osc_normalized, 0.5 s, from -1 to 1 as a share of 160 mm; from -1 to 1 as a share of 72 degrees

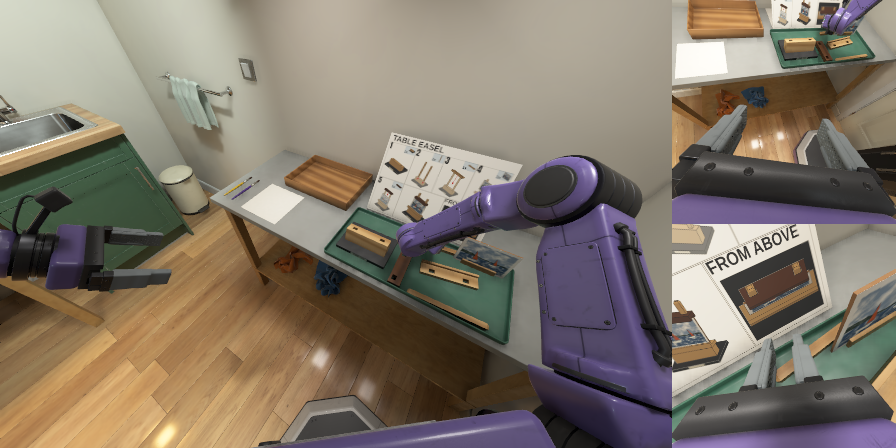R 577 -410 52, 42 -74 -53, -87 -49 -1, 25. L 407 296 287, 36 -67 -65, -87 -49 1, 94. Camera 130 -8 632, 68 -7 -73, -11 -99 0

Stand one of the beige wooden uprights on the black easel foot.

[-0.078, -0.079, 0.034, 0.021, 0.003, -0.441, 0.47, 0.000, 0.000, 0.000, 0.000, 0.000, 0.000, -1.00]
